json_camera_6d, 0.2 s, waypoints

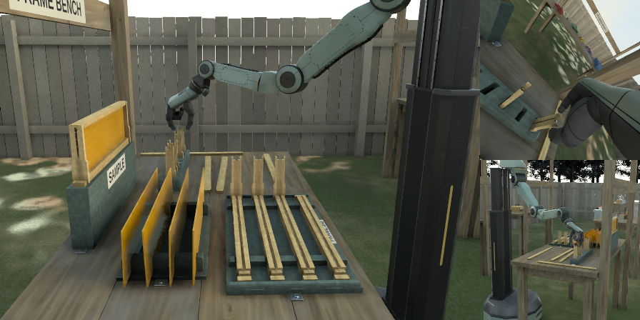R -244 -139 1705, -1 87 49, -100 1 -4, 23, tips 20 26 148, 20 85 150, 8 53 89, -13 49 79. Base. Camera 440, 0 -97 -26
{"arm": {"position": [-0.244, -0.139, 1.705], "rotation": [0.036, 0.486, -0.873, -0.999, 0.006, -0.038], "gripper": 0.023, "thumb": [0.020, 0.026, 0.148], "index": [0.020, 0.085, 0.150], "middle": [0.008, 0.053, 0.089], "ring": [-0.013, 0.049, 0.079]}, "base": [0.000, 0.000, 0.000]}

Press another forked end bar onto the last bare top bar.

{"arm": {"position": [-0.245, -0.121, 1.710], "rotation": [0.038, 0.487, -0.873, -0.999, 0.007, -0.039], "gripper": 0.018, "thumb": [0.020, 0.029, 0.148], "index": [0.021, 0.078, 0.150], "middle": [0.008, 0.052, 0.090], "ring": [-0.013, 0.049, 0.079]}, "base": [0.000, 0.000, 0.000]}
